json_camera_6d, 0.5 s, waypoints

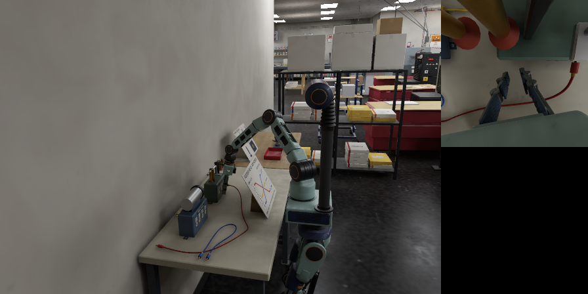R 24 281 2215, -17 95 26, 1 -26 97, 30. Base. Camera 1819, -4 -96 -27
{"arm": {"position": [0.024, 0.281, 2.215], "rotation": [-0.985, -0.167, -0.034, 0.010, -0.259, 0.966], "gripper": 0.030}, "base": [0.000, 0.000, 0.000]}

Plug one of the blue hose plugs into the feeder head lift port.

{"arm": {"position": [-0.014, 0.336, 2.031], "rotation": [-0.909, -0.080, -0.409, -0.387, -0.204, 0.899], "gripper": 0.030}, "base": [0.000, 0.000, 0.000]}
